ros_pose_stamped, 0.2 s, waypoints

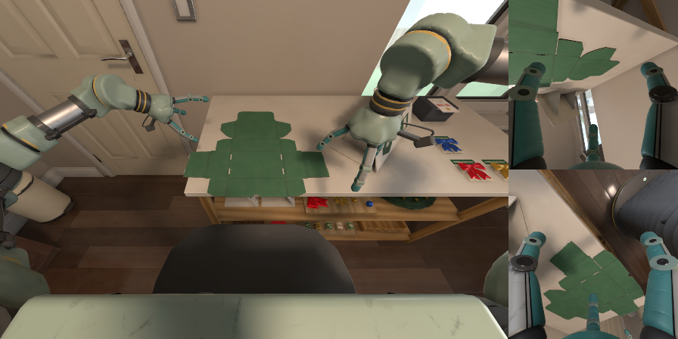R 392 -248 179, 0 0 -100, -35 94 0, 142, tips 0 -82 147, 71 41 147, -71 41 147. L 626 219 145, 47 -62 -63, 67 71 -20, 142, tips 0 82 147, 71 -41 147, -71 -41 147. Base. Head 0 52. Camera 101 0 509, 62 0 -79, 0 -100 0
right_pose: {position: {x: 0.3916, y: -0.2483, z: 0.1786}, orientation: {x: 0.176, y: -0.984, z: 0.000, w: 0.001}}
right_gripper: {position: 0.1421}
right_thumb: {thumb_x: 0.0000, thumb_y: -0.0819, thumb_z: 0.1467}
right_index: {index_x: 0.0708, index_y: 0.0408, index_z: 0.1467}
right_middle: {middle_x: -0.0708, middle_y: 0.0409, middle_z: 0.1467}
left_pose: {position: {x: 0.6264, y: 0.2186, z: 0.1453}, orientation: {x: 0.292, y: 0.854, z: -0.240, w: 0.357}}
left_gripper: {position: 0.1421}
left_thumb: {thumb_x: 0.0000, thumb_y: 0.0820, thumb_z: 0.1466}
left_index: {index_x: 0.0711, index_y: -0.0410, index_z: 0.1465}
left_middle: {middle_x: -0.0711, middle_y: -0.0410, middle_z: 0.1466}
base: {forward: 0.0000, left: 0.0000, turn_left: 0.000}
head: {pan: -0.001, tilt: 0.901}

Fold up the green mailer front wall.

right_pose: {position: {x: 0.3916, y: -0.2483, z: 0.1787}, orientation: {x: 0.176, y: -0.984, z: 0.000, w: 0.001}}
right_thumb: {thumb_x: 0.0000, thumb_y: -0.0818, thumb_z: 0.1467}
right_index: {index_x: 0.0707, index_y: 0.0408, index_z: 0.1467}
right_middle: {middle_x: -0.0707, middle_y: 0.0408, middle_z: 0.1468}
left_pose: {position: {x: 0.6315, y: 0.1934, z: 0.1325}, orientation: {x: 0.189, y: 0.910, z: -0.262, w: 0.259}}
base: {forward: 0.0000, left: 0.0001, turn_left: 0.000}
head: {pan: 0.000, tilt: 0.900}
